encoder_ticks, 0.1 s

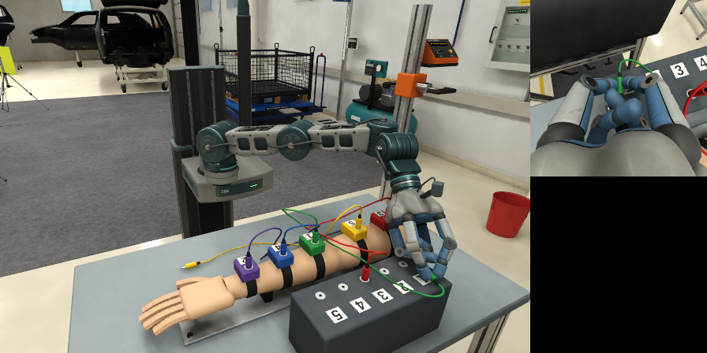R joints 14 -51 72 17 55 45 135, 845 164 127, 68 -22 -70, -69 -51 -51, 0, tips 0 -16 158, 21 0 159, 0 -15 129, 23 0 98. Torso joints 535. Base. Camera 1150 -339 552, -81 40 -42, 44 90 1
2209,1464,2869,2245,2678,2558,3583,0,0,-16,158,21,0,159,0,-15,129,23,0,98,535,0,0,2048

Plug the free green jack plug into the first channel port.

2204,1472,2871,2249,2677,2563,3582,0,0,1,146,8,0,154,0,-18,127,23,0,99,535,0,0,2048
